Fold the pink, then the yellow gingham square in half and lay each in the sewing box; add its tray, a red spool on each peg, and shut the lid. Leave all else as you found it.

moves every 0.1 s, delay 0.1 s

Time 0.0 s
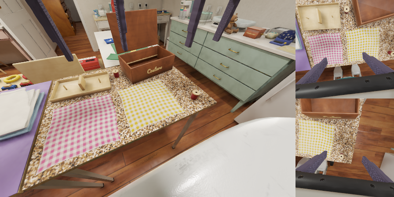C548 R550536350501600500591499542128e597492297 L466531318500600500591500542128e436479250 E475548

hold
R500498500 L500498500
R500492500e500492500 L500492500e500492500
R500485500e500484500 L500485500e500484500
R500479500e500479500 L500479500e500480500
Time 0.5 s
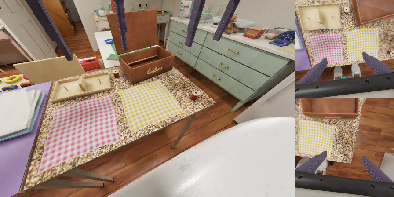C548 R550535350500600500591499542128e597492297 L466531318500600500591500542128e436479250 E475548

R500475500e498478500 L500475500e501480501
R500475500e498478500 L500475500e502480501
R500478500e499480500 L500478500e501480500
R500480500e500480500 L500480500e500480500
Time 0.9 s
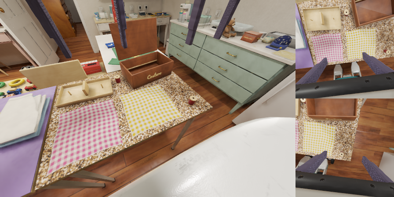C548 R550534350500600500591500542128e597492297 L466529318500600500591500542128e437480251 E475548

R500481500e500480500 L500481500e500480500
R500482500e501481500 L500482500e499480500
R500481500e501480500 L500481500e499480500
R500480500e500480500 L500480500e500479500
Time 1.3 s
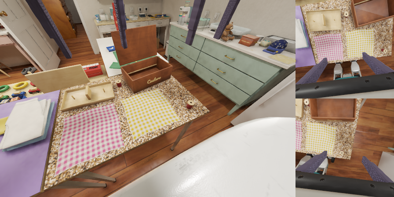C548 R550534350501600500591499542128e597492297 L466530318500600500591500542128e436479250 E475548

R500479500e500480500 L500479500e500479500
R500483500e501481500 L500482500e499479500
R500489500e502484500 L500489500e498482499
hold
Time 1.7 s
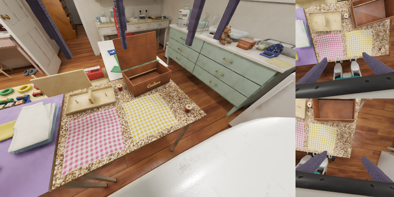C548 R549535350501600500591499542128e597493298 L466531318500600500591500542128e436480250 E475548

hold
hold
hold
hold
B500500499
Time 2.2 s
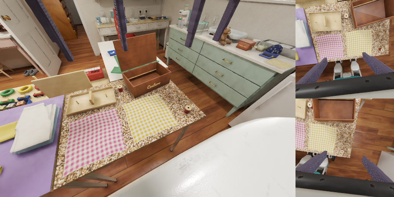C548 R549536350501600500591499542128e597492297 L466531318500600500591500542128e436479250 E475548

B500500493
B500500482
B500500470
R502500500 B500500459
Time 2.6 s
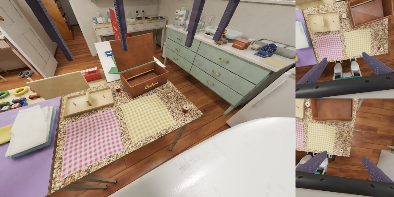C548 R549536350501600500591499542128e597492297 L466531318500600500591500542128e436478250 E475548

L501500500 B500500450
B500500442
L501500501 B500500435
R501500499 B500500429
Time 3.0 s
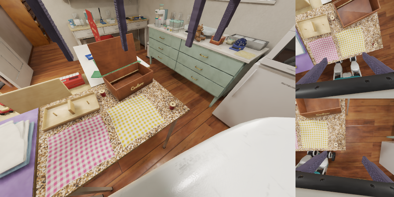C548 R550536350500600500591499542128e598492297 L466531318500600500591500542128e436479250 E475548

L501500500 B500500424
B500500422
B500500422
B500500423
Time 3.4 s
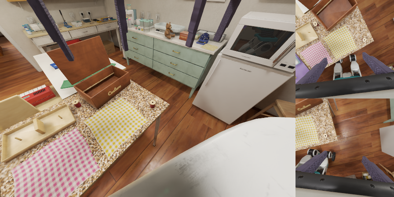C548 R550536350500600500591500542128e598492297 L466531318500600500591500542128e436479251 E475548

B500500426
B500500431
B500500437
B500500444
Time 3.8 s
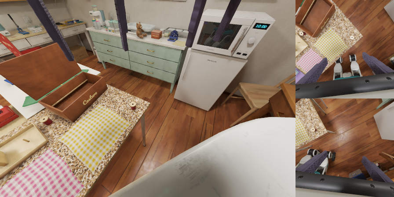C548 R550536350500600500591500542128e596492299 L466531318500600500591500542128e436479249 E475548

B500500453
R499500500 B500500463
L499500500 B500500473
B500500484
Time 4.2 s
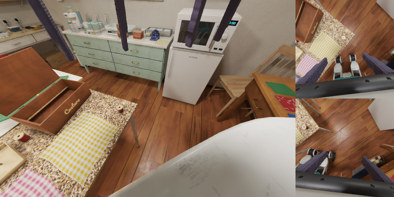C548 R550536350500600500591500542128e598492297 L466531318500600500591500542128e436479251 E475548

R498500501 L498500499 B503500495
B514500501
B529500501
B541500500
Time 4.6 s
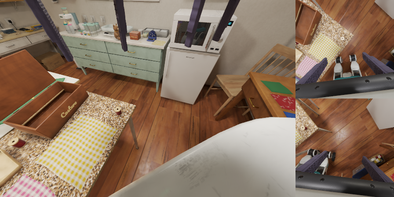C548 R549535350500600501591499542128e598492297 L466531318500600501591500542128e436479250 E475548

B543500500
L500500501 B533500500
B516500500
B504500506
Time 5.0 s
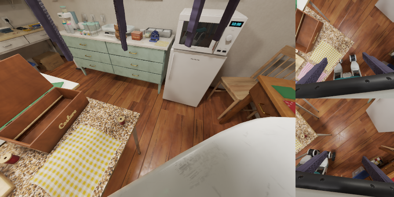C548 R549536350501600500591499542128e598492297 L466532318500600500591500542128e436478250 E475548

R502498497 B500500517
B502500531
R498501502 L497501501 B505500544
R498500501 B507500556
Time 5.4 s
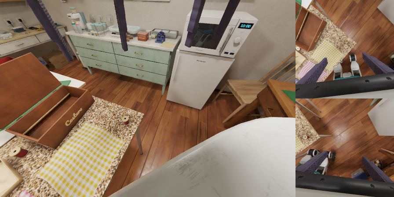C548 R549536350500600500591500542128e597492297 L466531318500600500591500542128e436479250 E475548

R498500500 B508501564
B509501570
R499500500 B510501573
B509500574
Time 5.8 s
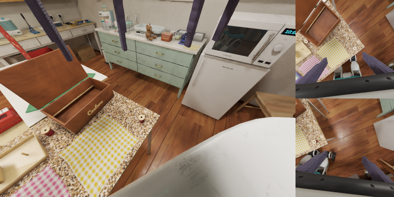C548 R549536350501600500591499542128e597492298 L465531318500600500591500542128e436478250 E475548

B509500571
B508500565
B507501557
B505501547
